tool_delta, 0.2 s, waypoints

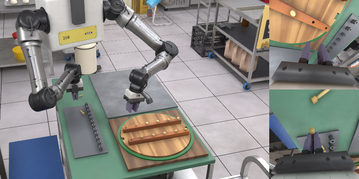R -324 1083 1745, 1 100 1, 96 -1 26, 5. L 0 1005 1512, -19 98 -12, -83 -22 -51, 24. Base. Camera 1982, 1 51 86, 100 -1 0

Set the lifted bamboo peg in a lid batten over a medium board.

R488506489495502510495 L441530501477500500500 B500500500
